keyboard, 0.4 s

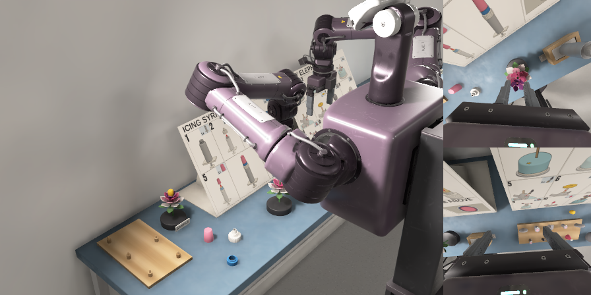R 319 725 1523, 0 100 0, 70 0 72, 110. L 148 783 1204, 0 100 0, 99 0 17, 28. Base. Camera 922, -2 50 87, 100 3 0

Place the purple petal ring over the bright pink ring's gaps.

L> a1 f19 w1 x4
